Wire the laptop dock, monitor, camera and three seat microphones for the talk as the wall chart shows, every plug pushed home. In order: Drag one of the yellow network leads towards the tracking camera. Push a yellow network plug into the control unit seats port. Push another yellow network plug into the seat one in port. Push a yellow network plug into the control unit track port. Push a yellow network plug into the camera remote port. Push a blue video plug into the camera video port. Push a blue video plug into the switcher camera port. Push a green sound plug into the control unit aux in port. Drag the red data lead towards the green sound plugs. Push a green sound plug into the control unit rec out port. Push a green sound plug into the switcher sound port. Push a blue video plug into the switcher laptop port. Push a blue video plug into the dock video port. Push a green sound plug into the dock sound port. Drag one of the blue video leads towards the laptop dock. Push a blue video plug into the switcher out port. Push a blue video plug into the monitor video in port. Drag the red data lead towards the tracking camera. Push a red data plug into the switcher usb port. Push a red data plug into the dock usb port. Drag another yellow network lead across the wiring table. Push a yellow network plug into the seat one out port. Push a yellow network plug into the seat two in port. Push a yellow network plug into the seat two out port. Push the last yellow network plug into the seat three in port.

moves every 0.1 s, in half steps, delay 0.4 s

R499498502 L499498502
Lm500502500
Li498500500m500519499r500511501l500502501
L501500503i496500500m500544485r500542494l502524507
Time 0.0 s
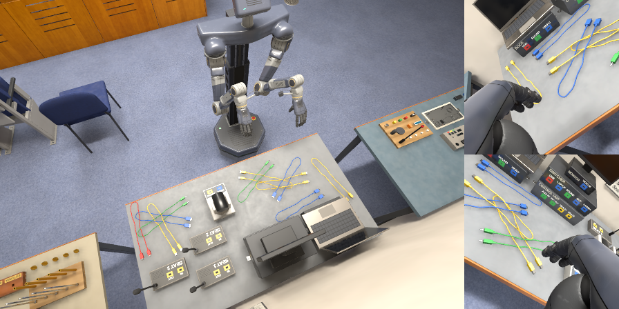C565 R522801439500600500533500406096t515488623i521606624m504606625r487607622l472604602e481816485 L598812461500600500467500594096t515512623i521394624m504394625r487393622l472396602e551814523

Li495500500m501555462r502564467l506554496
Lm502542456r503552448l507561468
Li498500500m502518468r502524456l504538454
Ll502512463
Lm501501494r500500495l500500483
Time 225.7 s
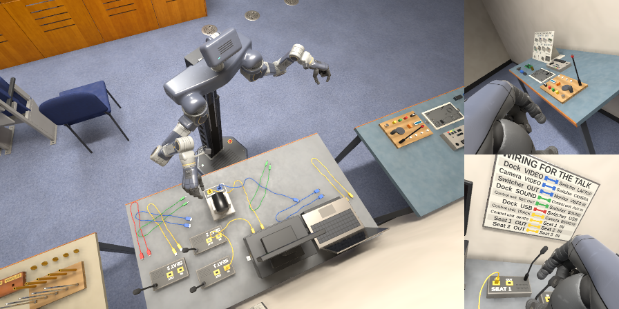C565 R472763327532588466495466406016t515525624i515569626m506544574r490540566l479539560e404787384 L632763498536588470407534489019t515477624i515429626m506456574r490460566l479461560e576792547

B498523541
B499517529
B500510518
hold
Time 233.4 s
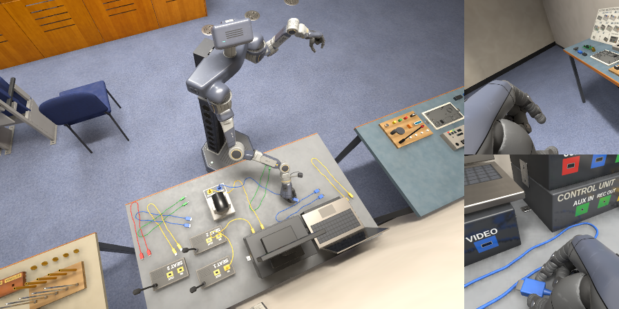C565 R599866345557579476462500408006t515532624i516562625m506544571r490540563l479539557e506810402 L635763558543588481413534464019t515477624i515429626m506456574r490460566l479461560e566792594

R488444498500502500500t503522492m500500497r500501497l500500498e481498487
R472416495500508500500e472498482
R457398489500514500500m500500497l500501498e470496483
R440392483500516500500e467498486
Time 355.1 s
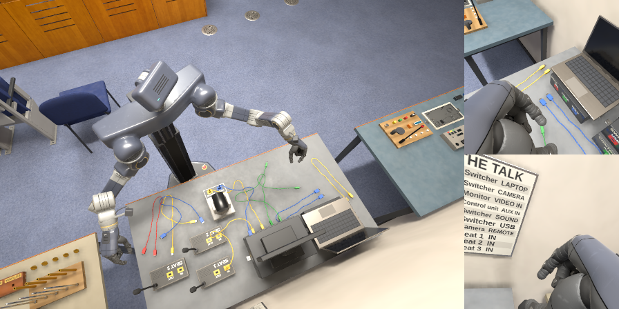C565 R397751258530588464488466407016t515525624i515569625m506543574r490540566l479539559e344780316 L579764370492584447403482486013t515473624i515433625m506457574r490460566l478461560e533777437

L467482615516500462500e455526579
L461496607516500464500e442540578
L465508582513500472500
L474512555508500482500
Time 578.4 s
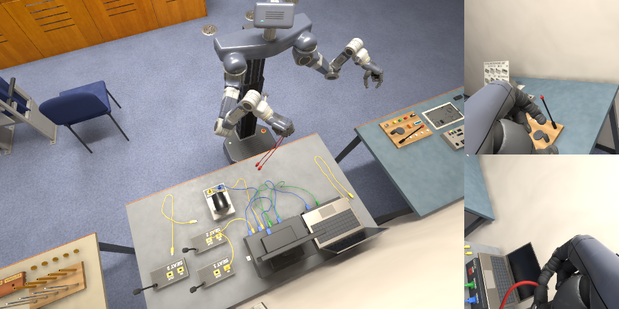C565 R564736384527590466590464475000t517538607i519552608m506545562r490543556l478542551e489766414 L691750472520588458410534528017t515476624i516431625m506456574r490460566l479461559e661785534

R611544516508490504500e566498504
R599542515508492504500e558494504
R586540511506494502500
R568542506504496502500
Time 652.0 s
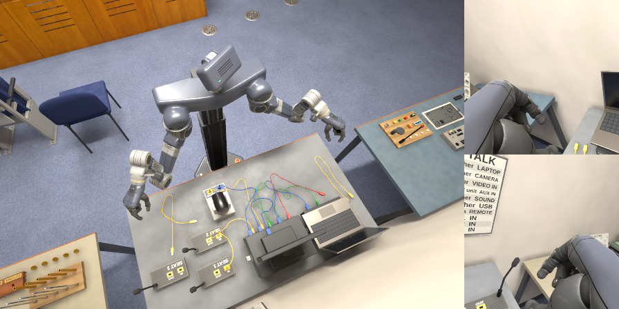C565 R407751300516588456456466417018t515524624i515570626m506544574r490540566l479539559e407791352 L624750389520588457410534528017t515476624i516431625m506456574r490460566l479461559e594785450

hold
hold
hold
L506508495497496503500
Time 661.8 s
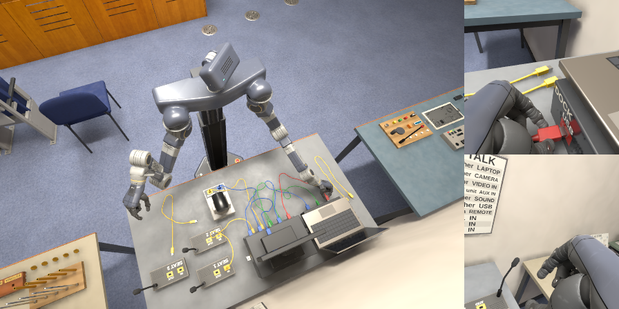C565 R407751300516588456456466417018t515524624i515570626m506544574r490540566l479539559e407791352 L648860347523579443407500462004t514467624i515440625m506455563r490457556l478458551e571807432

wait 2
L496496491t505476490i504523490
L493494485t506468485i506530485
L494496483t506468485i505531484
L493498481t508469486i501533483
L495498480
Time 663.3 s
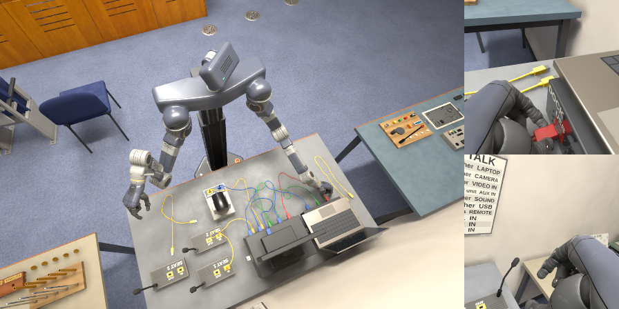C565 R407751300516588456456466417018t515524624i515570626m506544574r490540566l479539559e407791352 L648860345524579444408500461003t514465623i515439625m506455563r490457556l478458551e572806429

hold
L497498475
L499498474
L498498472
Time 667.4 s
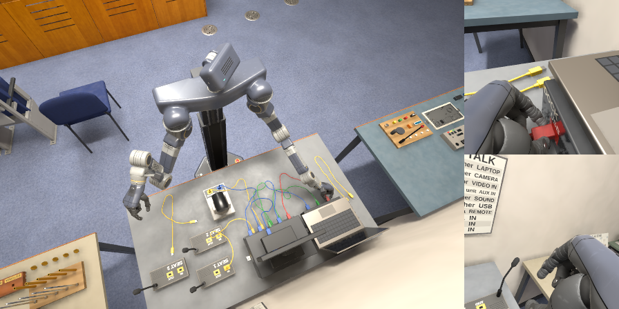C565 R407751300516588456456466417018t515524624i515570626m506544574r490540566l479539559e407791352 L648859344523579443407500462001t510462622i515436626m506455563r490457556l478458551e572805430

Lt500543500i499466499m500501508r500502505l501502506
Lt504534498i500472497m500500506r500502507l500501504
Li500485497m500500506
Lt503509499r500501505l500500502
Lt502511497r500500502
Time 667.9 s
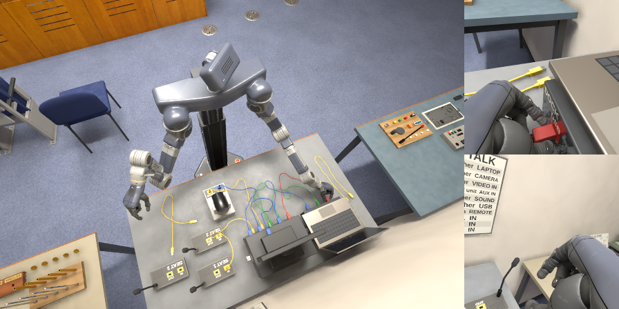C565 R407751300516588456456466417018t515524624i515570626m506544574r490540566l479539559e407791352 L648859344523579443407500463020t512475626i515425628m506455566r490458558l478459552e572806430

Lt502512496
Lt501497499i500507501l501501502
L497498497t501491500i500512501
L497498497i500512501
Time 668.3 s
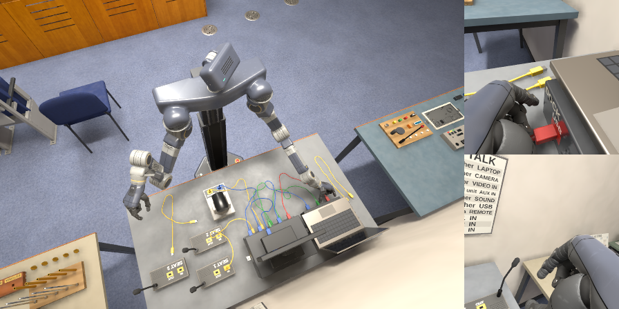C565 R407751300516588456456466417018t515524624i515570626m506544574r490540566l479539559e407791352 L648860344523579443407500462063t514504625i515396624m506456573r490460565l478460557e572806430

Lt500492497i500506499
L499496503t500492490i500508490
L499494507t500489483i500509485
L496488515t500491485i501510483
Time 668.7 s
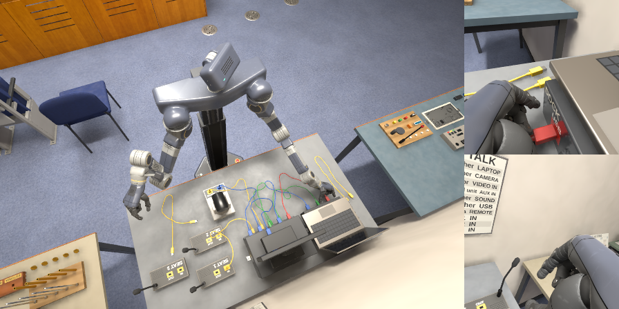C565 R407751300516588456456466417018t515524624i515570626m506544574r490540566l479539559e407791352 L648860344523579443407500463057t515502625i515403626m506456574r490460566l479461559e572805430

L490482522t501489490i502509490
L487470528t501490496i502510496
L483454530501502497500t500497499i500503499
L489432529502508495500i500502500
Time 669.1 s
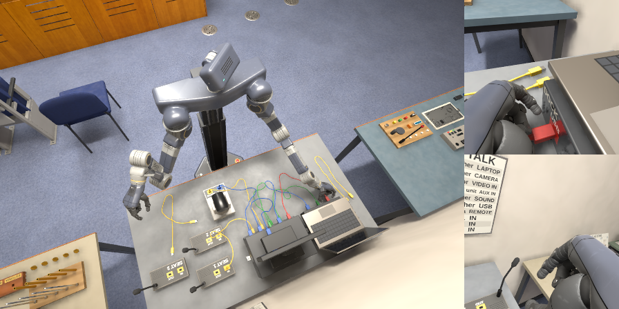C565 R407751300516588456456466417018t515524624i515570626m506544574r490540566l479539559e407791352 L648859344523579443407500463037t516489616i515417618m506456574r490460566l479461559e572806430

L500406524505514491500t500499500i500503500e499502531
L502400532505512491500e502500532
L491418557501502497500t501497500
L479452560498492505500t501495499i501505498
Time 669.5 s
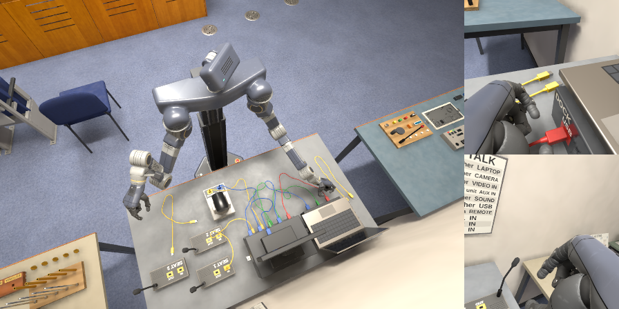C565 R407751300516588456456466417018t515524624i515570626m506544574r490540566l479539559e407791352 L645852349523579443407501463021t517478606i517428608m506456574r490460566l479461559e568809436

L477484531495488509500t501489497i502510496m500500497r500500497l500500498
L482504504495488509500t500500499i500501500m500500501r499500500l500499500
L492506497t500503501i499496502r500500501l500500501
Lm500500502
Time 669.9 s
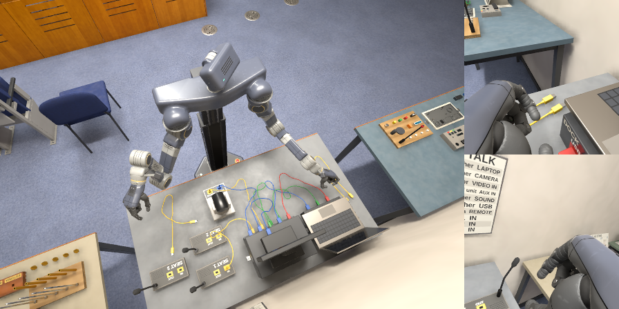C565 R407751300516588456456466417018t515524624i515570626m506544574r490540566l479539559e407791352 L644833357523579444405506469019t517477606i517431608m506456574r490460566l479461559e565810443

hold
hold
B499500503
B496501515
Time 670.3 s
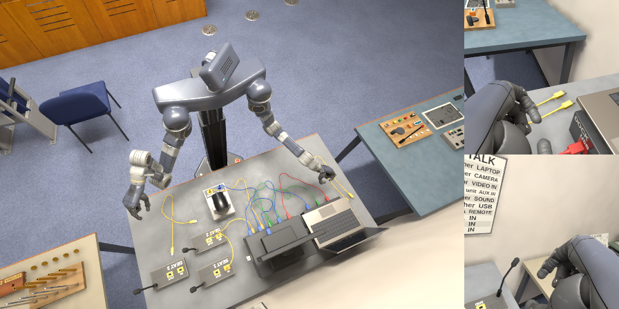C565 R407751300516588456456466417018t515524624i515570626m506544574r490540566l479539559e407791352 L641832361523579443407500462013t517474605i518434607m506456574r490460565l479461559e562812444

B491501532
B486502548
B483502558
B481503564
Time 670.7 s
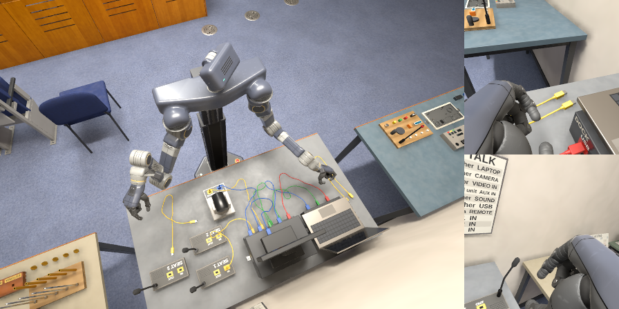C565 R408751299516588456457466416018t515524624i515570626m506544574r490540566l479539559e408791352 L641832362524579444408500462017t517476606i517431608m506456574r490460566l479461560e561812446

B481502565
B482502561
B486502550
B490502536
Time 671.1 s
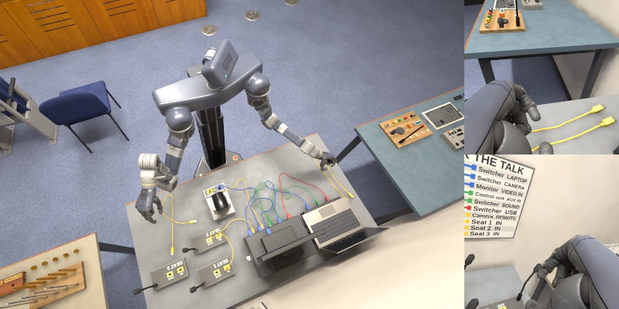C565 R428751297523588459470466411018t515524624i515570626m506544574r490540566l479539559e422791348 L649832394532579448415500448017t517476606i517431608m506456574r490460566l479461560e557812466

B495500519
hold
hold
hold
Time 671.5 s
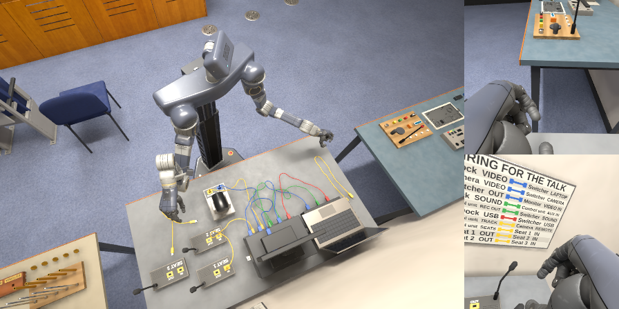C565 R449751298529588463484466407018t515524624i515570626m506544574r490540566l479539559e433791347 L652832428540579453424500435017t517476606i517431608m506456574r490460566l479461560e551812482

hold
hold
L498494502500508500500
L498490498500516500500
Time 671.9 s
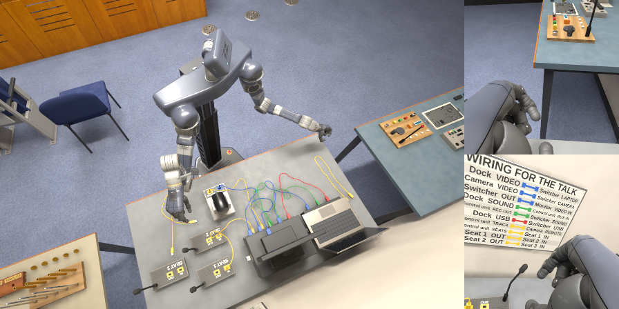C565 R454751297530588464487466407018t515524624i515570626m506544574r490540566l479539559e435791347 L652832434541579455426500433017t517476606i517431608m506456574r490460566l479461560e550812485

L500490496504522502500
L499496494506524503500
L499500494506526505500
L497502494508526505500
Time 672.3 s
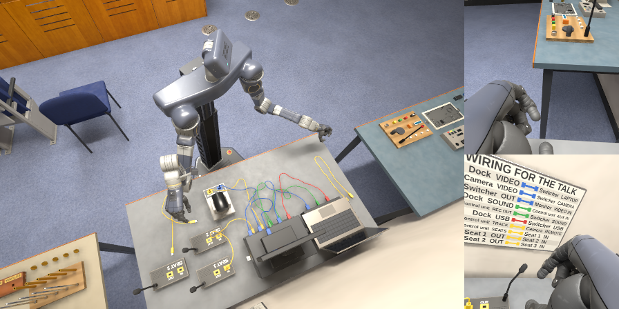C565 R453751298530588464487466407018t515524624i515570626m506544574r490540566l479539559e435791347 L652832434540579454424500435017t517476606i517431608m506456574r490460566l479461560e549812486

L497502492510528505500
L497504492510528505500
L497506490510530505500e524484520
L495508490510532503500e526482522
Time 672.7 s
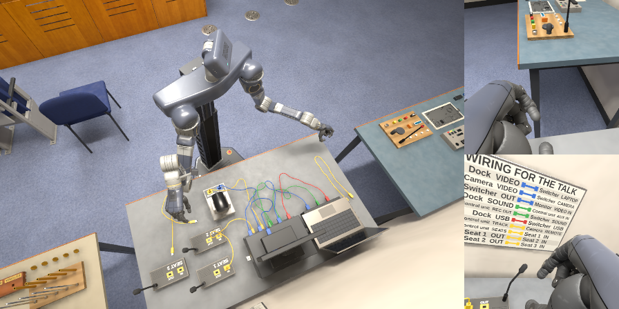C565 R453751297530588464487466407018t515524624i515570626m506544574r490540566l479539559e435791347 L652831432529582451414500449017t517476606i517431608m506456574r490460566l479461560e551811488

L495510490512534503500
L495510486514538503500
L495512486516540501500
L493516485518544500500
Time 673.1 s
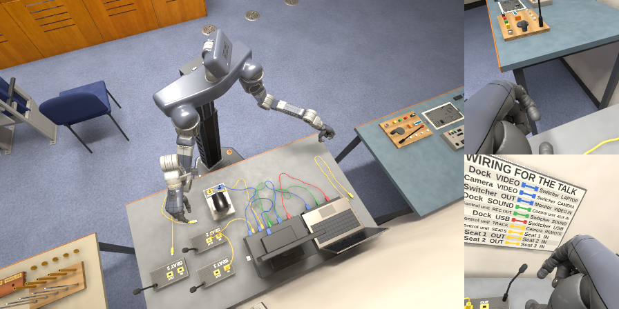C565 R453751297530588464487466407018t515524624i515570626m506544574r490540566l479539559e435791347 L651832430516587453405500469017t517476606i517431608m506456574r490460566l479461560e555808491

L492520483520546498500
L490522483522550496500
L488526481522552494500e535472507
L488528483521552492500e532472503
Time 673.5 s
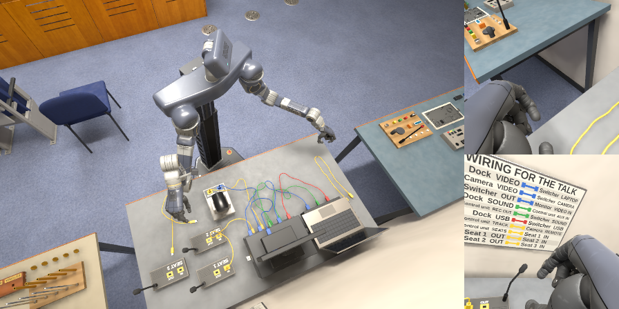C565 R453751297530588464487466407018t515524624i515570626m506544574r490540566l479539559e435791347 L650835428502592460400500496017t517476606i517431608m506456574r490460566l479461560e561804495

L487534483521552490500e526478498
L487536483519552488500
L487542485517550487500
L487544487515546485500
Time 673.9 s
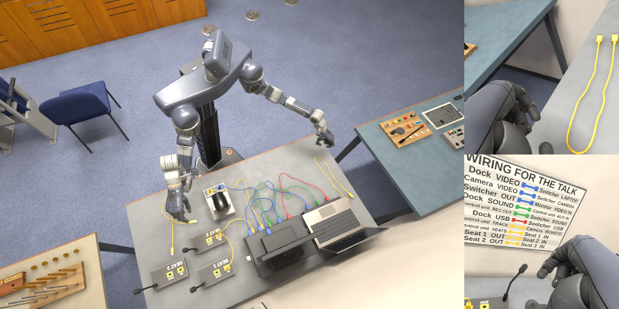C565 R454751297530588464487466407018t515524624i515570626m506544574r490540566l479539559e435791347 L647841424492597479407500537017t517476606i517431608m506456574r490460566l479461560e570797497

L489544493511534489500
L494538497505520494500
L496522498
hold
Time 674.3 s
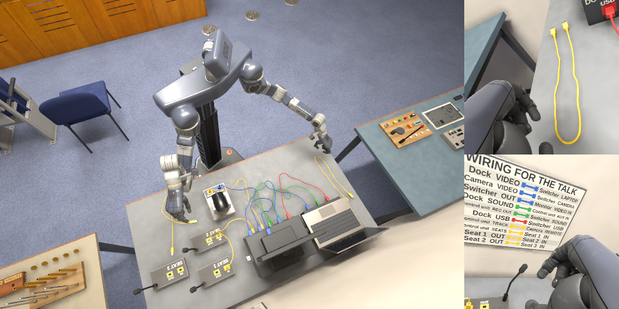C565 R454751297530588464487466407018t515524624i515570626m506544574r490540566l479539559e435791347 L645849421495600494425500566017t517476606i517431608m506456574r490460566l479461560e573795496

hold
hold
hold
hold
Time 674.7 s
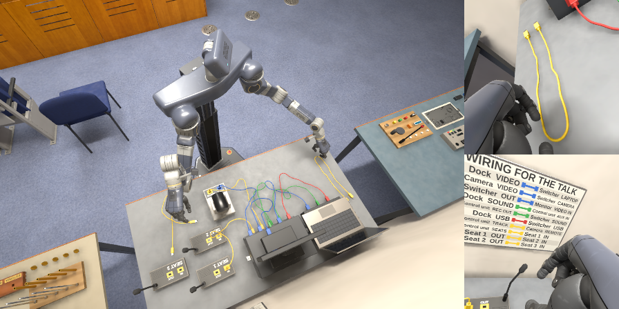C565 R454751297530588464487466407018t515524624i515570626m506544574r490540566l479539559e435791347 L644857420500600500437500578017t517476606i517431608m506456574r490460566l479461560e573795494

hold
L500498500
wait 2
L498498502
L498502502
L498526502
L500548502500502500500
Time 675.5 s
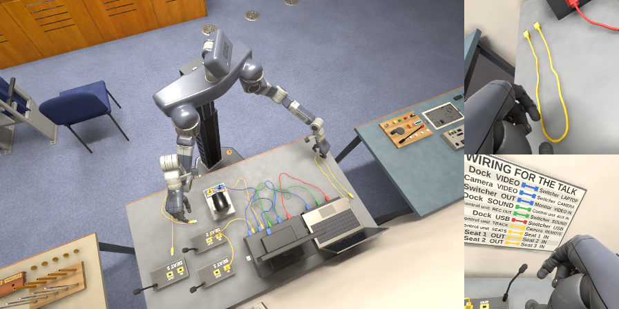C565 R454751297530588464487466407018t515524624i515570626m506544574r490540566l479539559e435791347 L644857420500600500437500578017t517476606i517431608m506456574r490460566l479461560e573795494

L500552502
L500544502e503502486
L498534500
L500526502
L498514502
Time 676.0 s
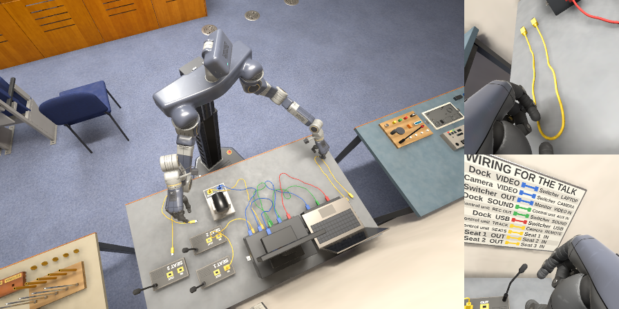C565 R453751297530588464487466407018t515524624i515570626m506544574r490540566l479539559e435791347 L644862420500600500438500578017t517476606i517431608m506456574r490460566l479461560e573796492

hold
Li500499500
hold
Lt500496500i500504501
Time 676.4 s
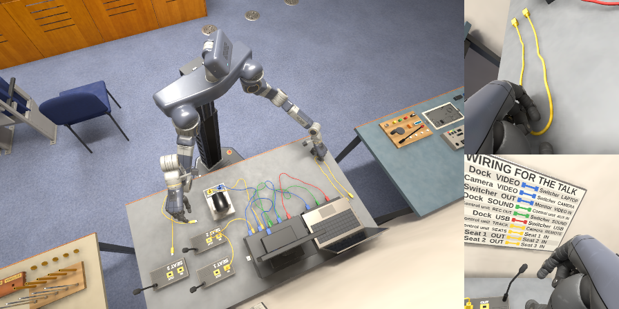C565 R454751297530588464487466407018t515524624i515570626m506544574r490540566l479539559e435791347 L644871420500600500438500578017t517476606i517431608m506456574r490460566l479461560e573797489

Lt500495500
Li500504501
Lt500497500i500505500
Li501505500
Lt500498500i500505500
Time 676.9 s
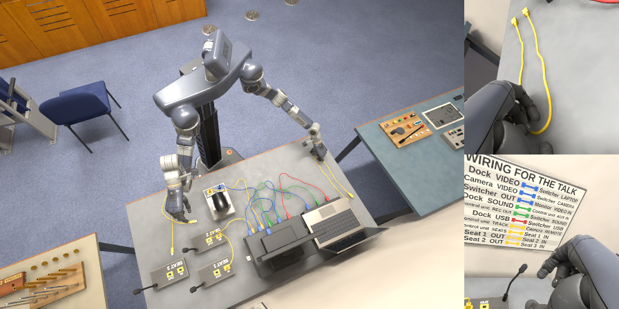C565 R453751297530588464487466407018t515524624i515570626m506544574r490540566l479539559e435791347 L645871420500600499438500578015t517474606i517433607m506456574r490460566l479461560e573797489

Lt500498500i500504500
Lt500497500i500504501
Lt500497500i500504501
Lt500496500i500504500
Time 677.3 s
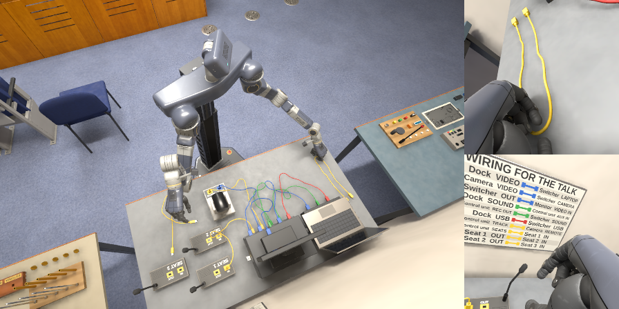C565 R453751297530588464487466407018t515524624i515570626m506544574r490540566l479539559e435791347 L645871420500600499438500578007t517470606i518439607m506456574r490460566l479461560e573797489

Lt500496500i500505500
Li500505500
Lt500497500
Lt500497500i500504500
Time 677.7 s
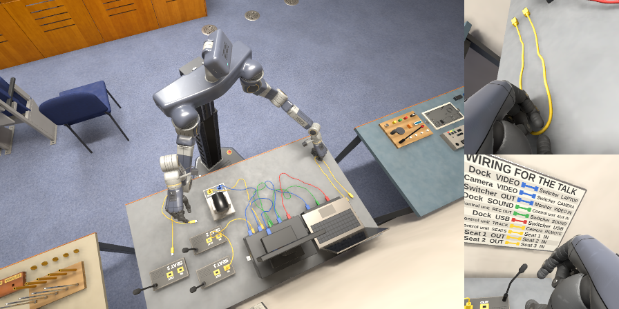C565 R453751297530588464487466407018t515524624i515570626m506544574r490540566l479539559e435791347 L645871420500600499438500578001t517466606i518443608m506456574r490460566l479461560e573797489

Lt500497500i501504500
Lt500496500i501504499
Lt500495500i501505499
Lt500498499i500502499
